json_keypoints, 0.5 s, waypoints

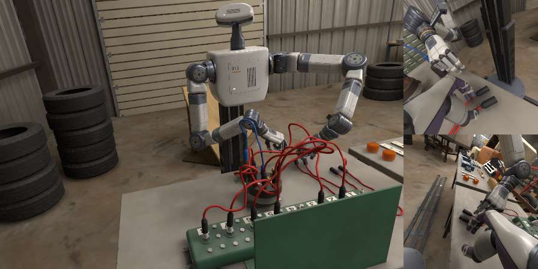R 311 79 84, -17 13 -98, 41 91 5, 32, tips 15 23 124, 24 71 126, 6 70 125, -10 40 66, -22 39 60. L 379 204 58, -21 5 -98, 44 90 -5, 26, tips 15 -26 125, 24 -68 126, 6 -67 125, -10 -40 66, -21 -40 59. Base. Camera 1393 -489 674, -91 18 -37, 23 97 -9
{"right": {"points": [331.0, 63.6, 201.3, 300.3, 55.5, 82.7, 321.8, 103.2, 85.4], "thumb": [15.1, 23.1, 124.3], "index": [23.9, 70.5, 125.6], "middle": [5.9, 70.5, 125.2], "ring": [-9.9, 40.3, 65.9], "little": [-21.6, 39.3, 59.6]}, "left": {"points": [403.7, 198.5, 174.9, 388.9, 224.8, 56.5, 368.7, 183.2, 58.8], "thumb": [14.6, -26.2, 124.6], "index": [23.7, -67.7, 125.5], "middle": [6.3, -67.3, 125.3], "ring": [-9.8, -40.3, 65.9], "little": [-21.0, -39.5, 59.3]}, "base": [0.0, 0.0, 0.000]}

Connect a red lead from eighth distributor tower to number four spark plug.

{"right": {"points": [331.0, 63.4, 201.3, 300.3, 55.3, 82.6, 321.8, 103.1, 85.4], "thumb": [15.0, 23.2, 124.3], "index": [23.9, 70.6, 125.6], "middle": [5.9, 70.5, 125.3], "ring": [-9.9, 40.4, 66.1], "little": [-21.1, 39.3, 59.3]}, "left": {"points": [380.4, 212.3, 144.4, 366.6, 238.7, 25.7, 345.6, 195.5, 28.3], "thumb": [14.7, -24.9, 124.6], "index": [23.6, -68.4, 125.9], "middle": [6.3, -68.4, 125.3], "ring": [-9.8, -40.4, 65.5], "little": [-20.7, -39.5, 59.3]}, "base": [0.0, 0.1, 0.000]}
